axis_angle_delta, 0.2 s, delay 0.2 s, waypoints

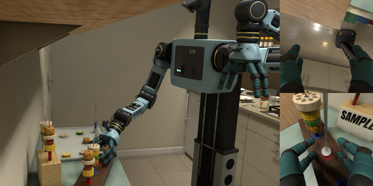R 535 -21 82, 71 41 -57, 50 -87 0, 50, tips 19 -33 131, 19 33 131, -19 33 131, -19 -33 131. L 272 435 427, 0 0 -100, 0 -100 0, 112, tips 19 66 131, 19 -66 131, -19 -66 131, -19 66 131. Base. Camera 937 972 548, -50 -85 -18, -86 50 4

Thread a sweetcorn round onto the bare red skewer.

right position: -1.0 -6.7 1.8; rotation: 0.11 0.45 -0.88 0.6; gripper: 5.0; thumb: 0.0 0.0 0.0; index: 0.0 0.1 0.0; middle: 0.0 0.0 0.0; ring: 0.0 -0.1 0.0
left position: 0.0 0.0 0.0; rotation: 0.99 -0.04 0.15 0.3
base: 0.0 0.0 0.1
